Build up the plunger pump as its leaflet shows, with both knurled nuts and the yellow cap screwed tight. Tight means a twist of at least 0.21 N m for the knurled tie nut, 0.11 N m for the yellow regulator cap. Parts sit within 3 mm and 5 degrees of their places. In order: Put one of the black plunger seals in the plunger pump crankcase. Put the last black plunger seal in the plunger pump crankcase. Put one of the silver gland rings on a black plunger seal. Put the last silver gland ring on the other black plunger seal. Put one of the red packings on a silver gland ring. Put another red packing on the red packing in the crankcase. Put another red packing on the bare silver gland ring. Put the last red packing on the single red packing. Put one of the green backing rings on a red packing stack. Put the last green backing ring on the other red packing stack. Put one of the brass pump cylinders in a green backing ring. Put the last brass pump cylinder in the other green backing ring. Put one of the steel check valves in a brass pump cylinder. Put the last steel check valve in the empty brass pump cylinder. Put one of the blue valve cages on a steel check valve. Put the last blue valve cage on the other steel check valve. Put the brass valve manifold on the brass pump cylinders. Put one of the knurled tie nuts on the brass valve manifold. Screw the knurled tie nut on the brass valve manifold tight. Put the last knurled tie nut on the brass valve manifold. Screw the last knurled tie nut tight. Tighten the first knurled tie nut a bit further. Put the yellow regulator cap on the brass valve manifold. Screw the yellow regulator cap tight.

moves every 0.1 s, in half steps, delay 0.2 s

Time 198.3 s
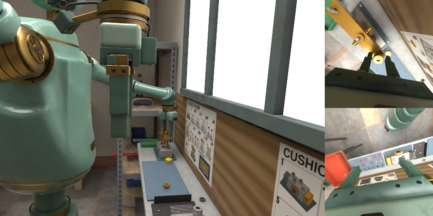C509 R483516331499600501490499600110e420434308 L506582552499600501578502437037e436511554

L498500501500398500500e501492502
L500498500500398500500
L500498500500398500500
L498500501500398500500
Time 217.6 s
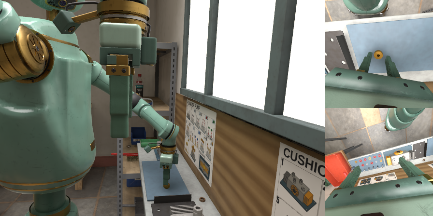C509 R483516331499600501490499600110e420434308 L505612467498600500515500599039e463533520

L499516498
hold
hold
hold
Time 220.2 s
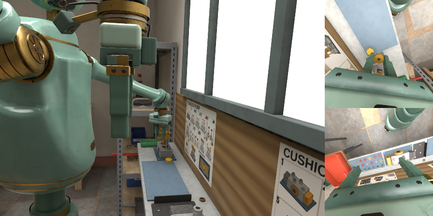C509 R483517331499600501490499600110e420434308 L496582530499600501409499541026e434508556

L499464603502432499500
L501464604502432499500
L503466603500434500500
L509468604500440500500
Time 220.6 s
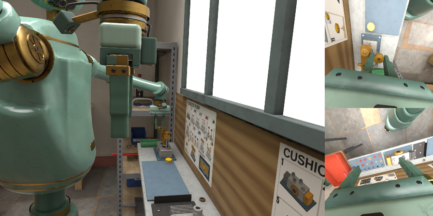C509 R483516331499600501490499600110e420434308 L495574553499600500401499489026e426502560

L516470605503450501500
L518478597503466501500
L522490583502482499500
L520504558504492498500
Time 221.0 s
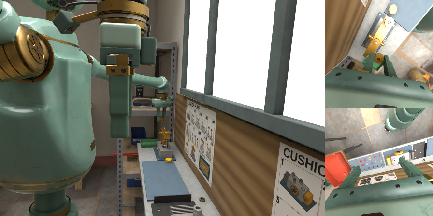C509 R483516331499600501490499600110e420434308 L497568576498600500414498449026e428500559

L510518527
L503518505
L500510500
hold
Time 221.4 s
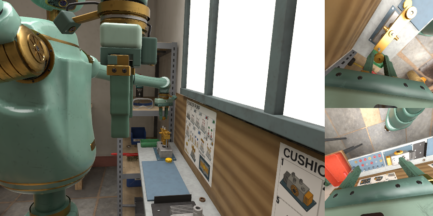C509 R484516331499600501490499599110e420434308 L500569586499600501417499444026e435502557

hold
hold
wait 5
L499514498
L499528498
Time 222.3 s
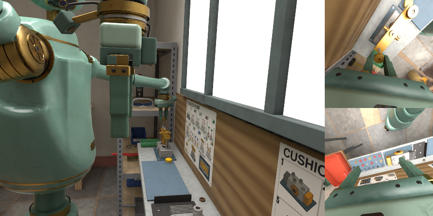C509 R483516331499600501490499600110e420434308 L500570586499600501417500444026e435503557

L499530498
L499526498e504502498
L498518501
L498512501
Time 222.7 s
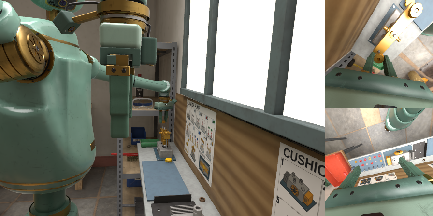C509 R484516331499600501490499600110e420434308 L500576586499600501417499445026e436504556

L500512500
L500512500
hold
hold
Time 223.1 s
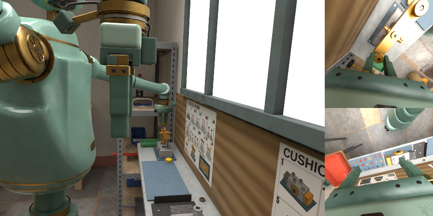C509 R483516331499600501490499600110e420434308 L500579586499600501417500445026e437505555

hold
L500506500
L500512500
L500510500
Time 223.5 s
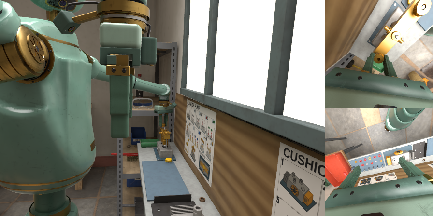C509 R483516331499600501490499600110e420434308 L500580586499600501417500445026e438506555

L498506501502506499500
L498504501502542499500
L500504500500582500500
L501504502501598502500
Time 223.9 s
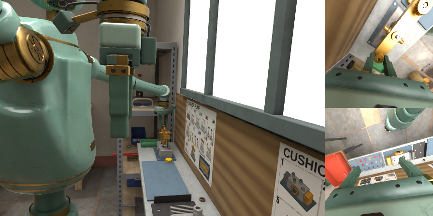C509 R483516331499600501490499600110e420434308 L500581586499600501414500449026e438506555

L501504502503602501500
L501504502502604499500
L501504502501604502500
L501504502501602502500
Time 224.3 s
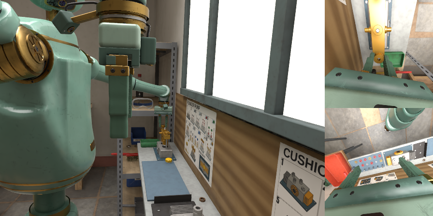C509 R483517331499600501490499599110e420434308 L500581586499600501402499520026e438507555

L503504501503602501500
L503504501503604501500
L503504501501604502500e504500498
L503504501501604502500
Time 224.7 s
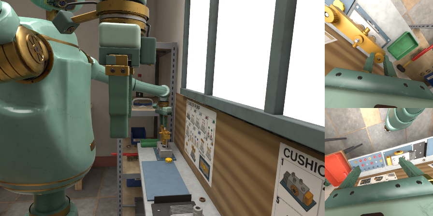C509 R483516331499600501490499599110e420434308 L500582586499600501443499582026e437509554

L503504501503602501500
L504504498503602501500
L504504498503604501500
L504504498503604501500
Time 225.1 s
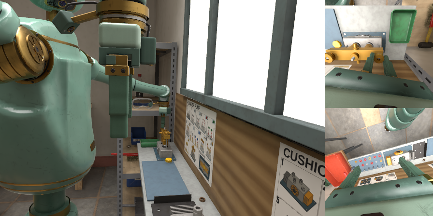C509 R483516331499600501490499599110e420434308 L500582586499600501517499599026e437509554

L504504498502602499500
L504504498502604499500
L503504496502604499500
L501502497500602500500e500498500
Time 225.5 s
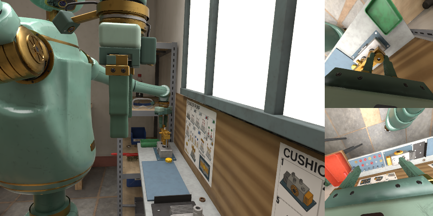C509 R483516331499600501490499600110e420434308 L500582586499600501581500559026e437510554

L501502497501604502500
L501502497503604501500
L501502497501604502500
L501502497501604502500
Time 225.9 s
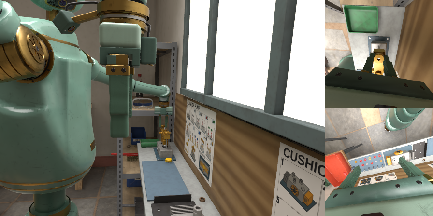C509 R483516331499600501490499600110e420434308 L500582586499600501599501486026e437510554

L501502497500596500500
L499502498501560502500
hold
hold
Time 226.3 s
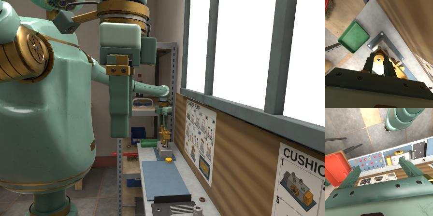C509 R483516331499600501490499600110e420434308 L500582586499600501566501425026e437511554

hold
hold
L501502497500458500511
L502502499500414500500
L500502500500398500500
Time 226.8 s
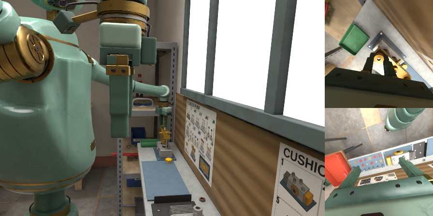C509 R483516331499600501490499600110e420434308 L500582586499600501566501425026e437511554

L498500501500398500500e502492504
L498500501499398498500
L500498500499398498500
L499498498500398500500
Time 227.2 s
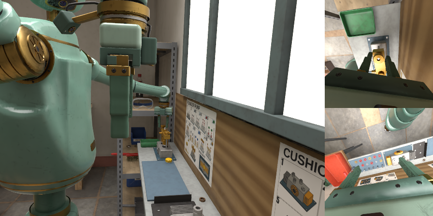C509 R483517331499600501490499600110e420434308 L500582586499600502600501490037e437511554

L499500498498400501500
L500500500499400498500
L500498500499398498500
L498498501499398498500
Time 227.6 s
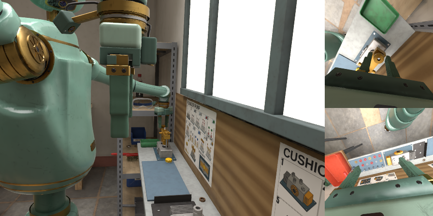C509 R483516331499600501490499600110e420434308 L500582586499600501578500562037e437510554

L500498500500398500500
L500500500498398501500e504488498
L499500498497400499500
L500498500499400498500
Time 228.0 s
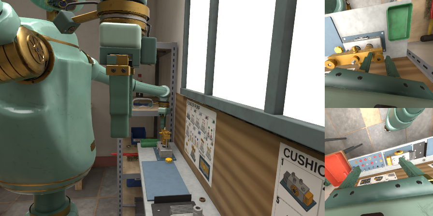C509 R483516331499600501490499600110e420434308 L500582586499600502512498599037e437510554

L498500501500398500500
L498498501500398500500
L499498498499398498500
L500500500499398498500
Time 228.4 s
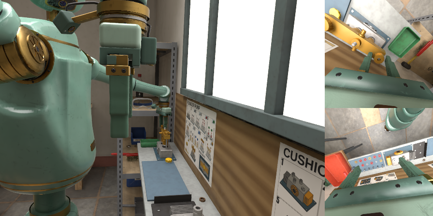C509 R483516331499600501490499600110e420434308 L500582586499600501440498580037e438508554

L500500500499400498500
L500498500500400500500
L500498500500398500500
L499500498499398498500
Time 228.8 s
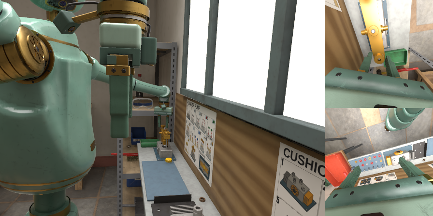C509 R483516331499600501490499600110e420434308 L500582586499600501400499506037e438508555

L499500498499404498500
L498500501500440500500
hold
L500498500
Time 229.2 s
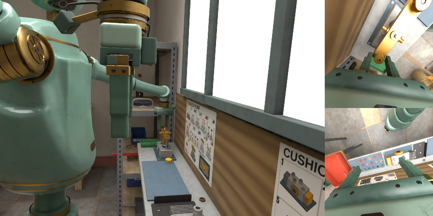C509 R483516331499600501490499600110e420434308 L500582586499600501415500447037e438507555

hold
L500498500500508500463
L500500500500542500500
L500500500500580500500
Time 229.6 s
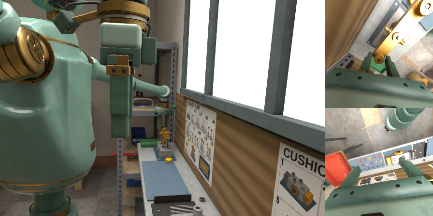C509 R483516331499600501490499600110e420434308 L500582586499600501417500445036e438507555

L500500500500600500500e498496501
L500500500500602500500
L500500500500602500500
L500500500501602502500
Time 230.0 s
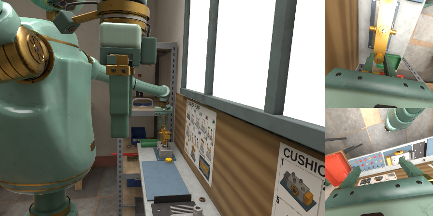C509 R483516331499600501490499599110e420434308 L500582586499600501400499501027e438507555

L500500500501602502500
L502500499503602501500
L502500499503602501500
L502500499501602502500
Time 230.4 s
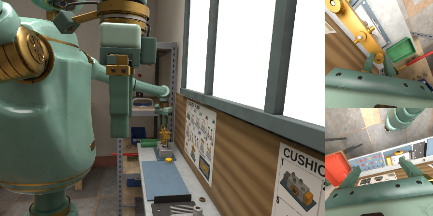C509 R483516331499600501490499599110e420434308 L500582586499600501436499577027e437508555

L502500499501602502500
L502500499503602501500
L502500499503602501500
L502500499503602501500e503498501
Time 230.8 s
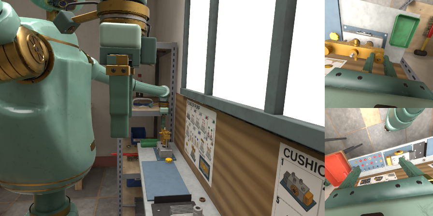C509 R483516331499600501490499599110e420434308 L500582586499600501498499600027e437509554

L502500499503602501500
L502500499502600499500
L502500499500600500500
L502500499503602501500
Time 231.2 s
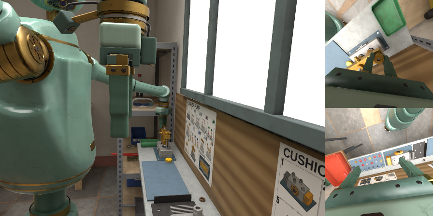C509 R483516331499600501490499600110e420434308 L500582586499600501568500573027e437510554

L502500499502602499500
L502500499500602500500
L502500499501602502500
L502500499500602500500
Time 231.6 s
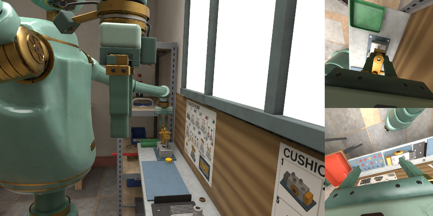C509 R483516331499600501490499600110e420434308 L500582586499600501600501495027e437511554

L502500499500602500500e497498499
L502500499501596502500
L500498500501560502500
hold
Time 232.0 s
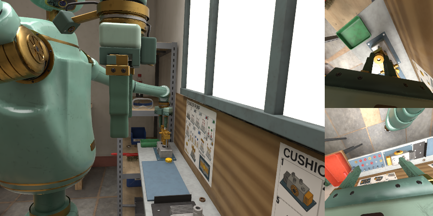C509 R483516331499600501490499600110e420434308 L500582586499600501575501434027e437511554

hold
hold
hold
L502498499502458499510
L502498499502414499500
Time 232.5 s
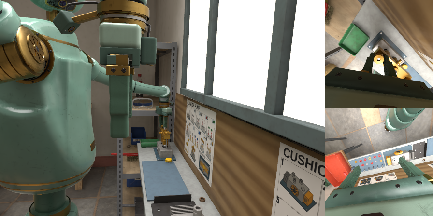C509 R483516331499600501490499600110e420434308 L500582586499600501563501422027e437511554

L498500501500398500500
L498500501499398498500
L497500499499398498500
L497500499500398500500
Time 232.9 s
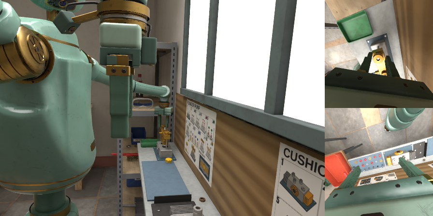C509 R483517331499600501490499600110e420434308 L500582586499600501596501471037e437511554

L500500500498398501500
L502498499497398499500e505490502
L500498500499398498500
L498498501500398500500
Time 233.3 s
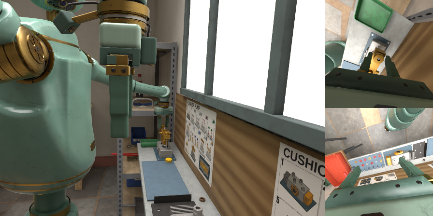C509 R483516331499600501490499600110e420434308 L500582586499600501589501546037e437511554

L499500498500398500500
L499500498499400498500
L500500500499400498500
L498500501500398500500
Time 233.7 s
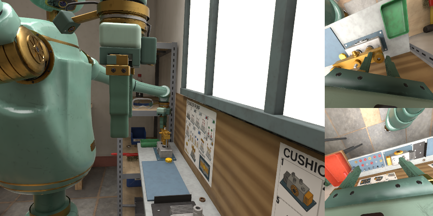C509 R483516331499600501490499600110e420435308 L500582586499600502531499595037e437509554

L500498500500398500500
L499498498499400498500
L499500498499400498500
L498500501499398498500
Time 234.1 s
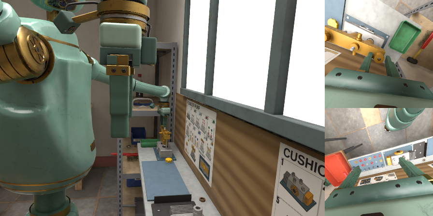C509 R483516331499600501490499600110e420435308 L500582586499600502456498590037e438509554

L500498500499398498500e503490501
L500498500499398498500
L500498500499398498500
L497500499497398499500
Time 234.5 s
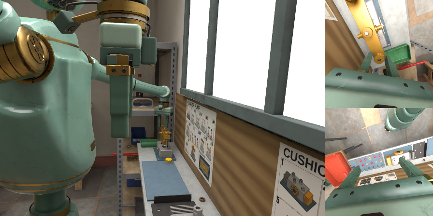C509 R483516331499600500490499600110e420434308 L500582586499600502406499534037e438508555

L498500501497398499500
L498500501500406500500
L500500500500442500500
L500498500500480500500
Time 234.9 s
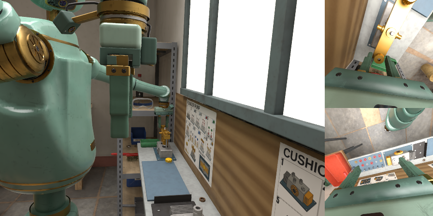C509 R483516331499600501490499600110e420434308 L500582586499600501412500452037e438507555

hold
hold
L500500500500542500463
L499500498500586500500
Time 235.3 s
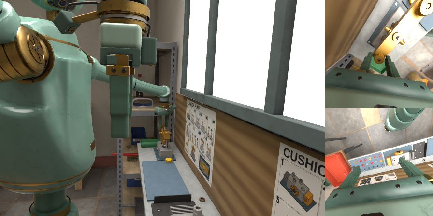C509 R483516331499600501490499600110e420434308 L500582586499600501417500444037e438507555

L500500500502600499500
L500500500502602499500
L500500500501602502500e500496500
L500500500501602502500
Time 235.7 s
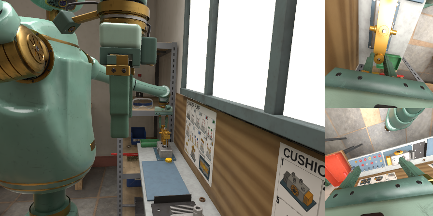C509 R483516331499600501490499600110e420434308 L500582586499600501400499501026e438508555

L500500500500602500500
L500500500501602502500
L502500499503602501500
L502500499501602502500
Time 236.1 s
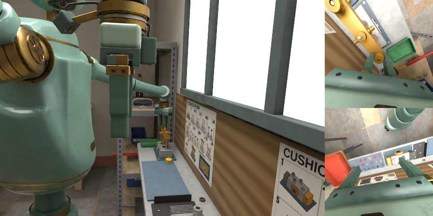C509 R483516331499600501490499600110e420434308 L500582586499600501429499570026e437508555

L502500499501600502500
L502500499503602501500
L502498499503602501500
L502498499503602501500
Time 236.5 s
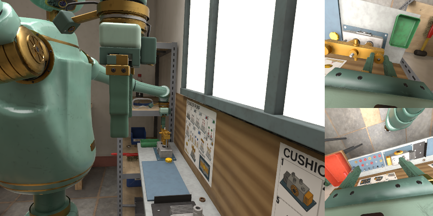C509 R483516331499600501490499599110e420434308 L500582586499600501498499600026e437509554

L502498499503602501500
L502498499503602501500e503496501
L502498499502602499500
L502498499502602499500
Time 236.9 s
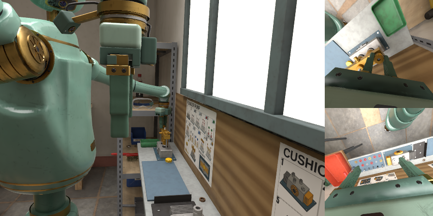C509 R483516331499600501490499600110e420434308 L500582586499600501568500573026e437510554

L502498499502602499500
L502498499500602500500
L502498499502602499500
L502498499503602501500
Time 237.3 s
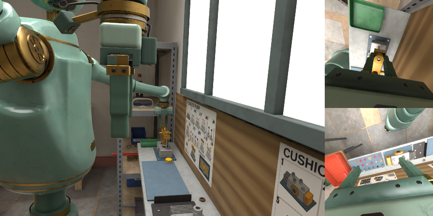C509 R483516331499600501490499600110e420434308 L500583586499600501600501504026e437510554

L502498499501602502500
L502498499500594500500
L500498500500558500500
hold
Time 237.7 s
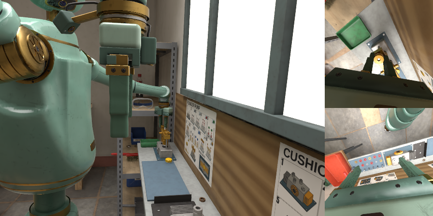C509 R483516331499600501490499599110e420434308 L500583586499600501575501434026e437512554

hold
L502498499500500500500
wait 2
L500498500500456500511
L500498500500414500500
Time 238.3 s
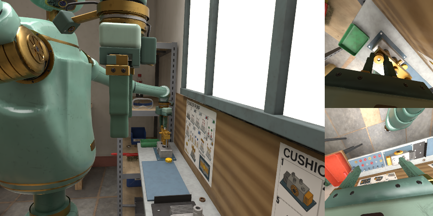C509 R483516331499600501490499600110e420434308 L500583586499600501563501422026e437512554

L500498500500398500500e501490502
L502498499500398500500
L502498499499398498500
L502498499499398498500
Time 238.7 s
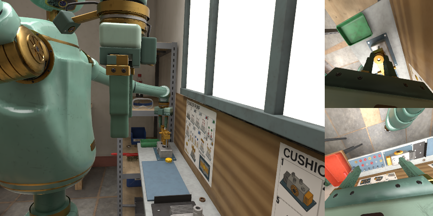C509 R483516331499600501490499600110e420434308 L500583586499600501593501462026e437511554

L499500498500398500500
L497500499500398500500
L498500501500398500500
L498500501499398498500
